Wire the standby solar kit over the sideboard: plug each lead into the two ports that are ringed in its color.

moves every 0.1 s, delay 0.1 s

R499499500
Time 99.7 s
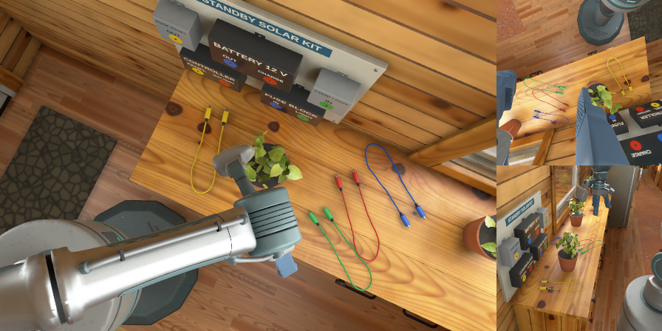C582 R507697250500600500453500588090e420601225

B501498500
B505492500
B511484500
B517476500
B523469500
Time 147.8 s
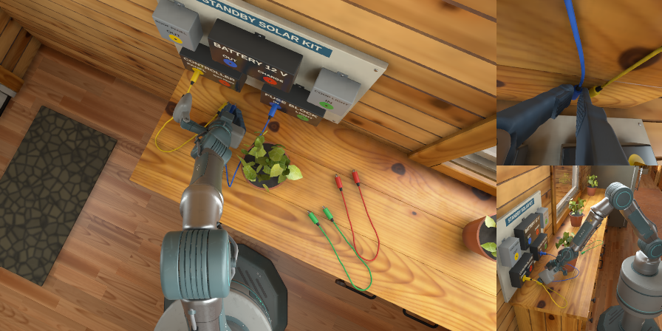C582 R488785334514574565411481541011e480663233

R498454495504500494500
R498448493503501491500
R497447492501502490500
R496447490498502491500
R496449489496501493500
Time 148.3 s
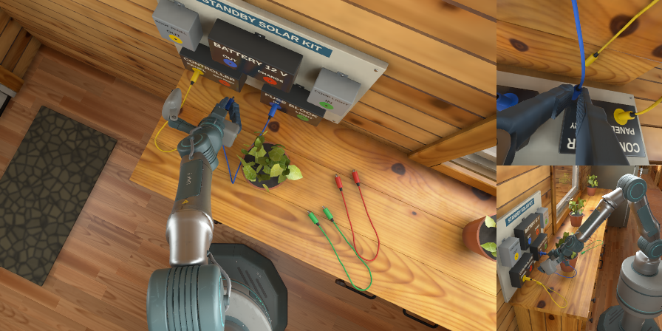C582 R487762332523569568410489542011e477653219

R495449488494500497500
R494449488493498500500
R493449488494496503500
R493452490496496505500
R495460494498497505500
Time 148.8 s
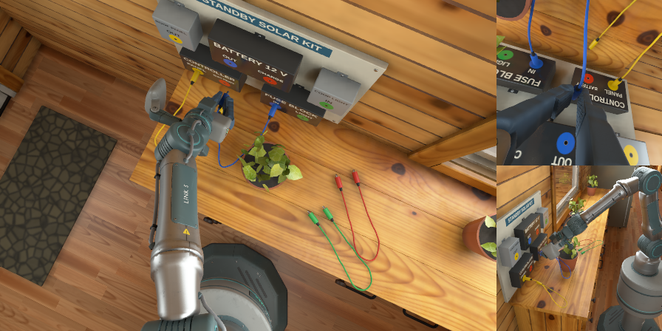C582 R484736326525574562409497541011e477645202

R497470499500497503500
R499483501
R500493499
hold
hold
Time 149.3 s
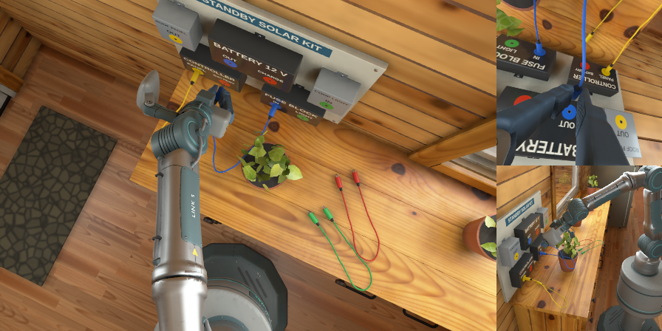C582 R483724326519576562408493537011e479643196

hold
hold
R501495506500500501500
R503491513
R505490518
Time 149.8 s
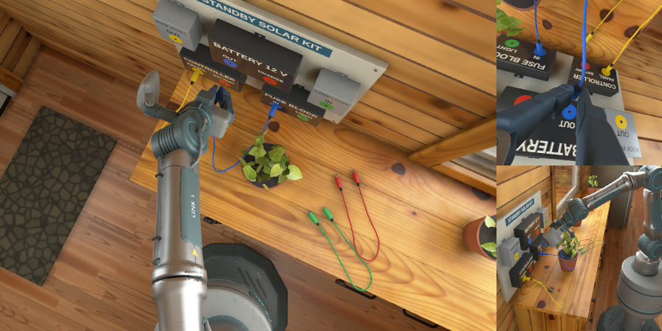C582 R483723326519576562408493537011e479643197

R505490518500500500500
R505493515
R505496511
R503498505
R501498501
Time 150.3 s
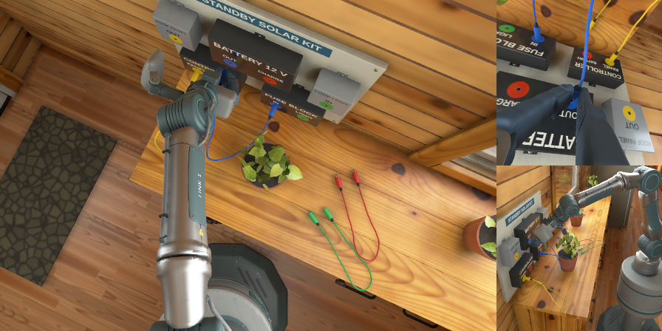C582 R486720335519577561408493538011e479645204

hold
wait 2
R499498500
R499497501
R500497503
R501497504
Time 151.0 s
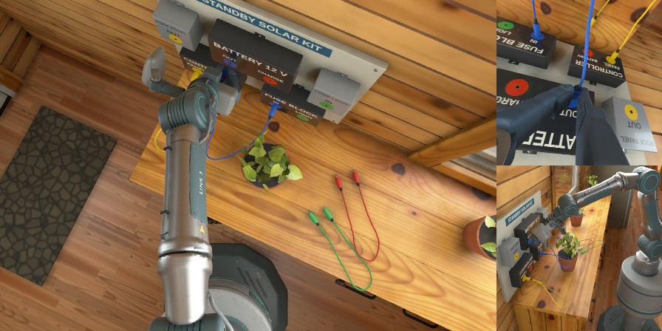C582 R486720336519577561408493538011e479646205

R503498504
R503499505
R504499507
R503499508
R503499508
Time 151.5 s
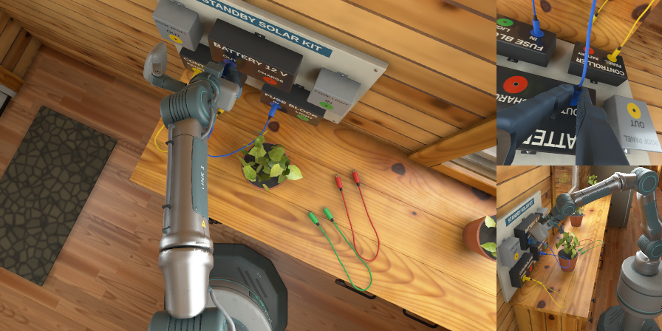C582 R487719338519577561408493538011e480647207

R504499508
hold
hold
hold
R504499505
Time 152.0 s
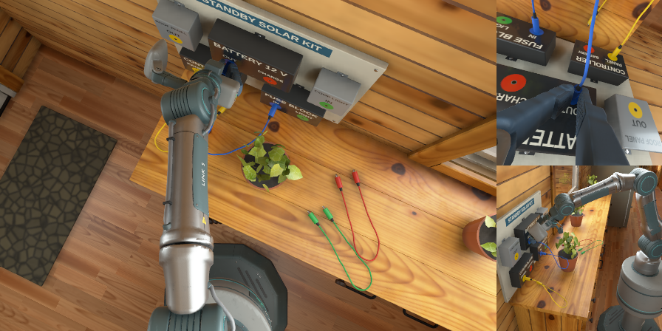C582 R487719339519577560408493538011e480647208

R504498506
hold
R504498505
R502499501
R500499497
R500499496
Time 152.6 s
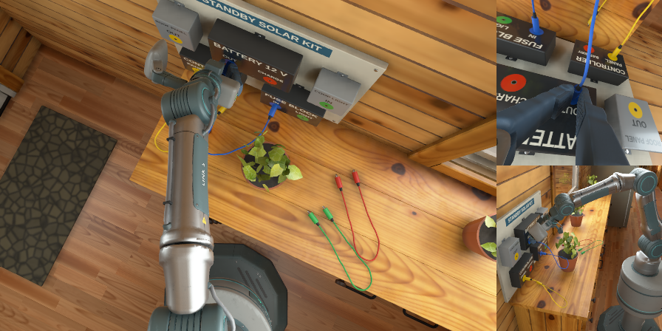C582 R487720339519577561408492538011e480647208

hold
hold
R500498497
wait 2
R500498497500500500513
hold
